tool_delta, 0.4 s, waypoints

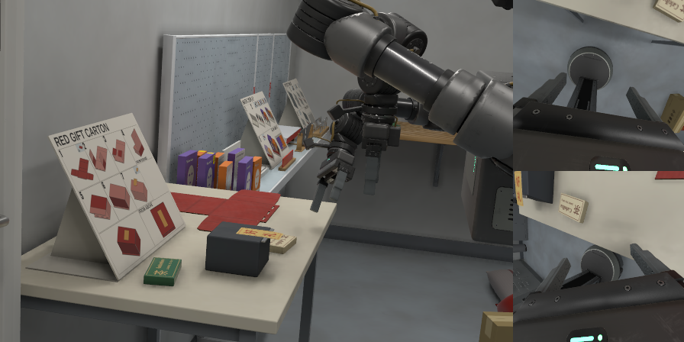R 199 426 1820, -27 80 -53, -28 46 84, 110. L 248 298 1464, 0 100 0, 21 0 98, 110. Base. Camera 506, 1 20 98, 100 -7 0

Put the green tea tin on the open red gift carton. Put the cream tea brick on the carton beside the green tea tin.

R569439564505488447500 L500500500500500500500 B500500500
